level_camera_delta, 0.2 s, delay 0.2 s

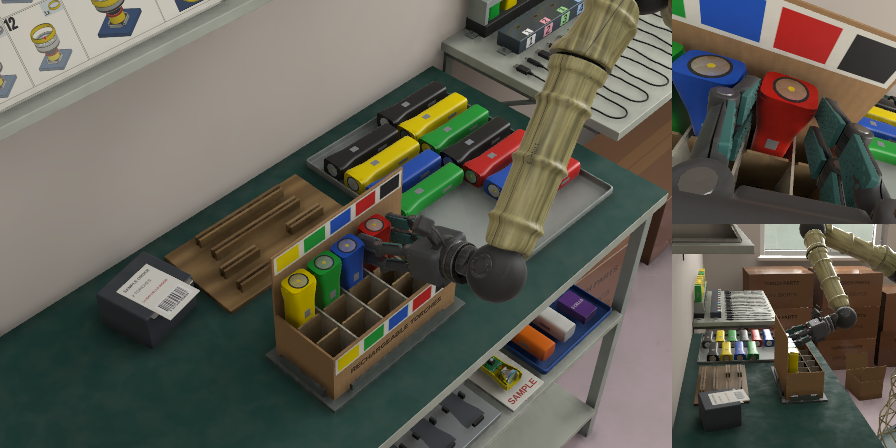R 68 1150 1172, -67 34 66, 70 -1 72, 54. Base. Camera 2108, -1 69 72, 100 1 0

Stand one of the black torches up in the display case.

R518448490499499499500 B500500500
